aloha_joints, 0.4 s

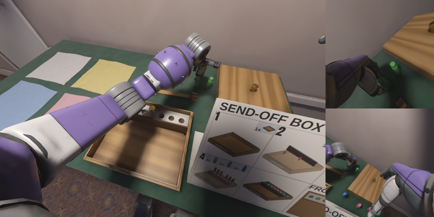R joints 113 55 -42 126 -103 111 -122, 447 -209 1143, 0 0 -100, 100 0 0, 96, tips 15 -12 123, 21 106 124, 4 106 125, -13 107 122. L joints 82 3 -40 65 19 -72 24, 675 4 845, 0 0 -100, -98 20 0, 27, tips 15 -26 124, 24 -68 125, 6 -67 125, -10 -40 66. Torso joints 395. Base. Head 18 55. Camera 166 22 1263, 54 18 -82, 31 -95 0
[1.426, 0.053, -0.693, 1.126, 0.337, -1.252, 0.415, 0.28, 0.015, -0.026, 0.124, 0.024, -0.068, 0.125, 0.006, -0.067, 0.125, -0.010, -0.040, 0.066, 1.973, 0.967, -0.733, 2.193, -1.803, 1.939, -2.130, 1.00, 0.015, -0.012, 0.123, 0.021, 0.106, 0.124, 0.004, 0.106, 0.125, -0.013, 0.107, 0.122, 0.395, 0.000, 0.000, 0.000, 0.315, 0.962]

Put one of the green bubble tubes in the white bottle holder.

[1.426, 0.053, -0.693, 1.126, 0.337, -1.252, 0.415, 0.17, 0.015, -0.030, 0.124, 0.024, -0.062, 0.125, 0.006, -0.060, 0.125, -0.010, -0.040, 0.066, 1.973, 0.967, -0.733, 2.193, -1.803, 1.939, -2.130, 1.00, 0.015, -0.012, 0.123, 0.021, 0.106, 0.124, 0.004, 0.106, 0.125, -0.013, 0.107, 0.122, 0.395, 0.000, 0.000, 0.000, 0.314, 0.962]
